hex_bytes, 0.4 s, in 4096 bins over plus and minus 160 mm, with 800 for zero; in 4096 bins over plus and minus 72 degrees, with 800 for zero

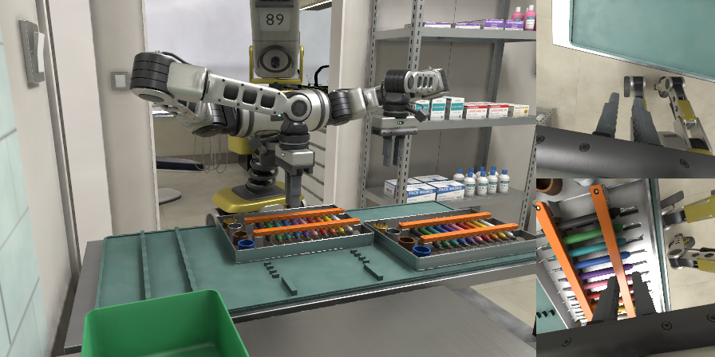R 56 298 897, 0 100 0, -31 0 95, 19. L 332 253 1098, 0 100 0, -95 0 -31, 19. Base. Camera 370, 0 27 96, 100 0 0

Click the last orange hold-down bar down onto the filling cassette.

967A1D54E800800800D46800800800800800800D32800800800
